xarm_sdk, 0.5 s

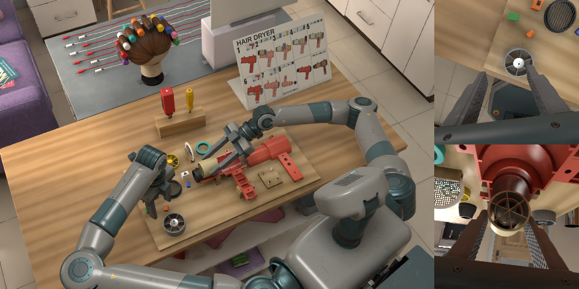R 616 -6 101, 15 80 -57, -98 19 0, 58. L 539 245 180, 0 0 -100, 35 -94 0, 63. Base. Camera -149 546 1502, 47 -36 -80, -61 -80 0
right.set_servo_cartesian([615.7, -5.7, 101.1, 179.8, 54.9, -100.9])
right.set_gripper_position(386)
left.set_servo_cartesian([539.3, 244.6, 179.9, 179.9, 0.1, 20.3])
left.set_gripper_position(417)
base.move(0.0, 0.0, 0.0)

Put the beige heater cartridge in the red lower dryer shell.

right.set_servo_cartesian([616.0, -4.7, 97.6, 179.8, 54.8, -100.9])
right.set_gripper_position(337)
left.set_servo_cartesian([539.0, 244.7, 180.0, 179.8, 0.1, 20.3])
